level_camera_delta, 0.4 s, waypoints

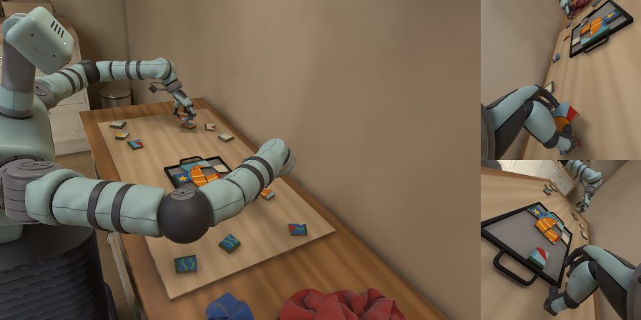R 74 561 709, -1 100 1, -35 -1 94, 26, tips 14 12 91, 13 66 92, 5 36 62. L -167 563 1139, 0 100 1, -92 -1 39, 23, tips 14 -15 91, 14 -62 91, 6 -38 53. Base. Camera 627, 5 54 84, 100 -10 0

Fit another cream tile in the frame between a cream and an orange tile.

R577494436499510499501t500500500i500500500m500500499 L541500406499473500485t499493498i501507498m500500500 B500500500
